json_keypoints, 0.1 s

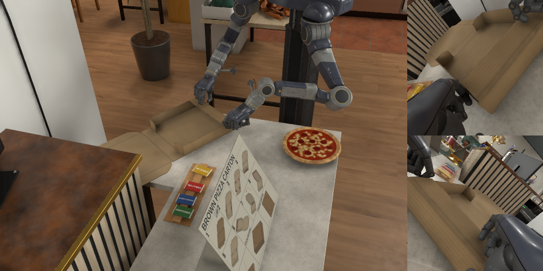R 467 -82 45, 32 14 -94, 88 33 35, 30, tips 16 16 107, 16 80 107, 6 44 74, -10 40 66, -21 39 59. L 467 138 28, 0 -7 -100, -92 40 -3, 30, tips 16 -16 107, 16 -78 108, 6 -43 74, -10 -40 66, -22 -39 60. Base. Camera 1433 1200 1121, -47 -63 -62, -78 63 -5
{"right": {"points": [428.0, -98.3, 157.7, 444.5, -90.5, 36.5, 488.6, -73.7, 54.0], "thumb": [16.2, 16.4, 106.9], "index": [15.7, 79.7, 107.5], "middle": [6.2, 43.6, 74.4], "ring": [-10.0, 40.1, 65.9], "little": [-21.3, 39.0, 59.5]}, "left": {"points": [466.9, 147.1, 147.8, 444.2, 148.1, 27.3, 489.8, 128.2, 28.9], "thumb": [16.2, -15.7, 107.0], "index": [15.9, -77.8, 107.6], "middle": [6.1, -43.3, 74.3], "ring": [-9.8, -40.4, 65.9], "little": [-21.7, -39.0, 59.6]}, "base": [0.0, 0.0, 0.000]}

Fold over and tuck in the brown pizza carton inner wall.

{"right": {"points": [444.3, -99.2, 149.4, 443.1, -92.1, 26.9, 489.8, -75.1, 38.1], "thumb": [15.8, 16.5, 106.9], "index": [15.0, 80.3, 109.2], "middle": [5.7, 43.7, 74.3], "ring": [-10.1, 41.0, 66.0], "little": [-20.5, 39.1, 59.6]}, "left": {"points": [463.3, 148.2, 150.6, 444.6, 149.7, 29.4, 490.2, 129.2, 32.5], "thumb": [16.3, -15.8, 106.9], "index": [15.9, -77.5, 107.5], "middle": [6.6, -43.4, 74.4], "ring": [-9.9, -40.0, 65.9], "little": [-21.4, -39.0, 60.0]}, "base": [0.0, -0.1, 0.000]}
